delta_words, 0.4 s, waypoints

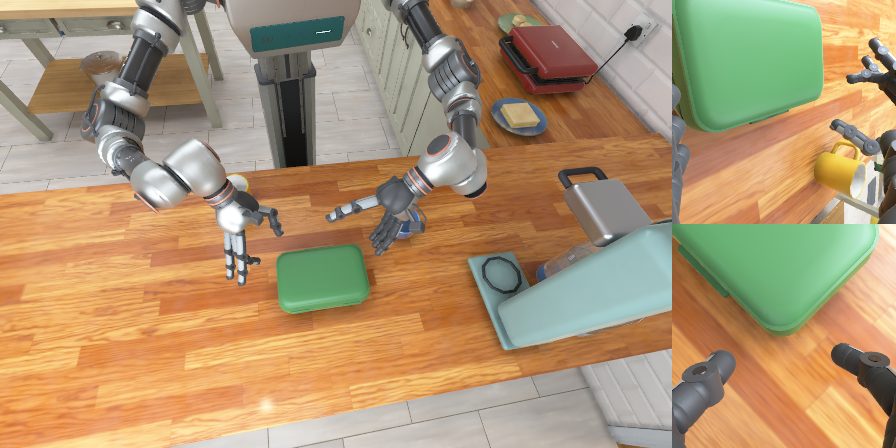R -127 635 309, 44 86 -25, -52 3 -85, 64, tips 0 -42 145, 23 98 133, 0 40 146, -23 98 133. L 75 581 322, -67 67 -32, -71 -70 3, 126, tips 0 76 145, 23 -74 147, 0 -74 147, -23 -74 147. Base. Camera 742, 4 86 50, 100 -5 0

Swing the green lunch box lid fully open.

R right 6 down 25 near 3 tipaway 0 open 1t500500500i500504496m500500500r500504496 L left 2 down 26 near 18 tipaway 0i500500500
